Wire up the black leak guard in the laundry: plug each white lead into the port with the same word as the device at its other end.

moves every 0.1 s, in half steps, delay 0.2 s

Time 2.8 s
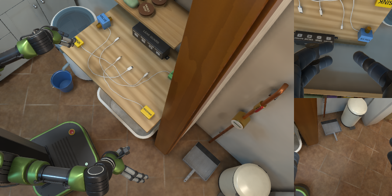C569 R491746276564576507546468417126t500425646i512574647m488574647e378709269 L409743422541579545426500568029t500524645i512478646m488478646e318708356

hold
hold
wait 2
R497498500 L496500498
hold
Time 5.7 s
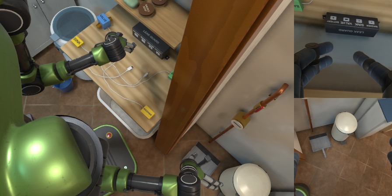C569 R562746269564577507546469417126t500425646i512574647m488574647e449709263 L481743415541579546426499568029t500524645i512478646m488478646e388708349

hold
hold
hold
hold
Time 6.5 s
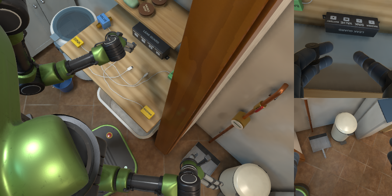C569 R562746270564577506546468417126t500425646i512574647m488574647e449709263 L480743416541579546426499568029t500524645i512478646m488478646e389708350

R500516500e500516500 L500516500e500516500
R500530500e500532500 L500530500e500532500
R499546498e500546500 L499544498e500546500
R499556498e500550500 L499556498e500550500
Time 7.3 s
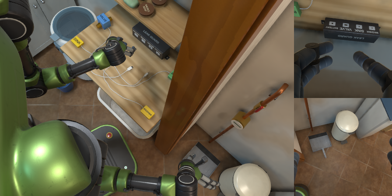C569 R562756270564577506546468417126t500425646i512574647m488574647e449718263 L480754416541579546426500568029t500524645i512478646m488478646e389717350

R499550498e500550500 L499548498e500550500
R499548498e500550500 L499548498e500550500
R499548498e500550500 L499548498e500550500
R500548500e500550500 L497550500e500550500
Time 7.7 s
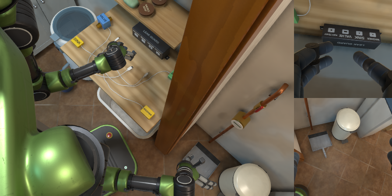C569 R561765270564577506546468417126t500425646i512574647m488574647e449727263 L480763416541579546426500568029t500524645i512478646m488478646e389726350

R498548501e500550500 L497548500e500550500
R498548501e500550500 L498548501e500550500
R497546500e500550500 L500548500e500550500
R499544498e500550500 L500544500e501550502
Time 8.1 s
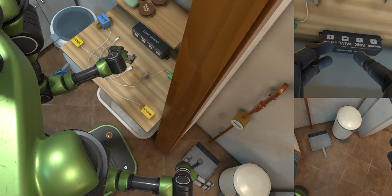C569 R562774270564576506546468417126t500425646i512574647m488574647e449736263 L480772416541579546426500568029t500524645i512478646m488478646e388734350

R499536498e503550500 L499536498e501550502
R499522498e503534500 L499520498e500534500
hold
hold
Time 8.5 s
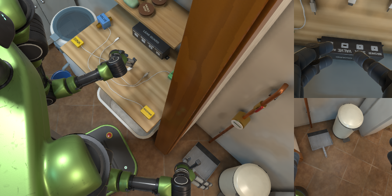C569 R561782270564576506546468417126t500425646i512574647m488574647e449745263 L480780416541579546426500568029t500524645i512478646m488478646e389743350

L497502500
hold
hold
L497504500498500501500
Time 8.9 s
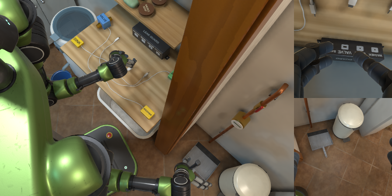C569 R561783270564576506546468417126t500425646i512574647m488574647e449747263 L480781416542579546426500568029t500524645i512478646m488478646e389745350

L497518503491506510500
L495538507481510521500
L494550508475514529500
L494556508473514533500
L494556508471516534500
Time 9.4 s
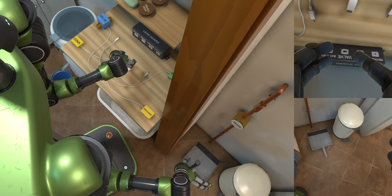C569 R561783270564576506546468417126t500425646i512574647m488574647e449747263 L479784416538583541428499570029t500524645i512478646m488478646e391746350

L492556509471516534500
L493556511472516531500
L493556511472514531500
L494556508473514533500
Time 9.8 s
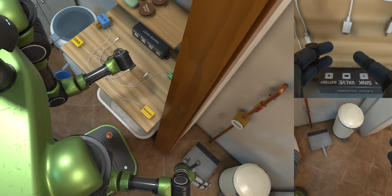C569 R561783270564577506546468417126t500425646i512574647m488574647e449747263 L478794417523595522436498576029t500524645i512478646m488478646e400747352

L494554508474514532500
L497536505481510521500
L497518503491506510500
hold
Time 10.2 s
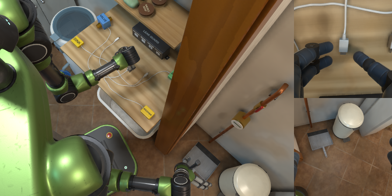C569 R561783270564577506546468417126t500425646i512574647m488574647e449747263 L477805418505600504443499582029t500524645i512478646m488478646e410748357

L496500498
hold
L500500500
L503516503
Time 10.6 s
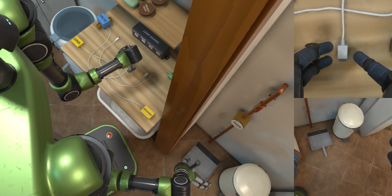C569 R561783270564576506546468417126t500425646i512574647m488574647e449747263 L476807419500600500445500584029t500524645i512478646m488478646e413748359

L505530503
L504534502
L501530502
L500522500
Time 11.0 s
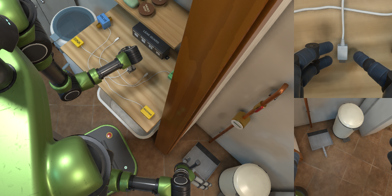C569 R561783270564577506546468417126t500425646i512574647m488574647e449747263 L477809419500600500445500584029t500524645i512478646m488478646e413748359

L500516500502500499500
L499510498
hold
hold
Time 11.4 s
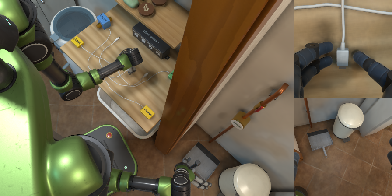C569 R561783270564576506546468417126t500425646i512574647m488574647e449747263 L477814419500600500445500584029t500524645i512478646m488478646e414748360

Lt500496500i500504500m500503500
Lm500504500
Lt500495500i500504500m500504500
Lt500496500i500504500m500504500
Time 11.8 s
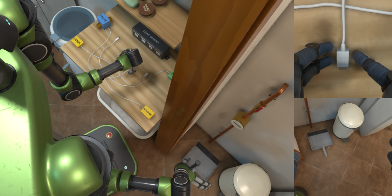C569 R561783270564576506546468417126t500425646i512574647m488574647e449747263 L477815419500600500445500584027t500522645i512479646m488479646e414748360

Lt500496500i500504500m500504500
Lt500495500i500504500m500504500
Li500504500m500504500
Lt500495500i500504500m500504500
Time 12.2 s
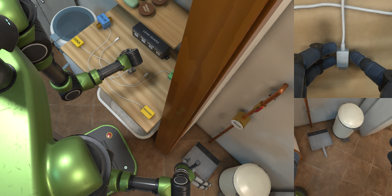C569 R561783270564576506546468417126t500425646i512574647m488574647e449747263 L477815419500600501445500584017t500518645i512484646m488483646e414748360

Lt500499500i500501500m500501500
Lt500491496i500506497m500506497
Lt500483492i500512495m500512495
Lt500478489i500516493m500516493
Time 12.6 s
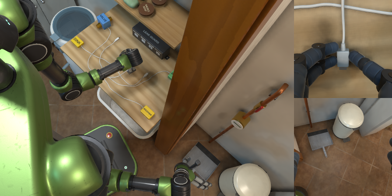C569 R561783270564576506546468417126t500425646i512574647m488574647e449747263 L477814419500600501445499584015t500517646i512485647m488485647e414748360

Lt500486494i500510496m500512495
L498492501t500487495m500511496
L498484501
L500474500
